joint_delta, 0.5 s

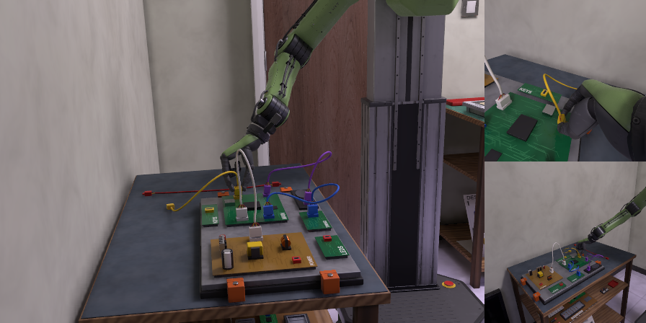R joints -8 43 69 -44 109, 391 -595 846, 39 -1 -92, 2 -100 3, 5, tips 14 32 124, 18 60 125, 7 45 63, -10 43 56. Torso joints 859. Base. Camera 1671 -613 1271, -96 3 -27, 4 100 -5

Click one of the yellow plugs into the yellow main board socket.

R486506491561473495t504518494i501480492r500500500
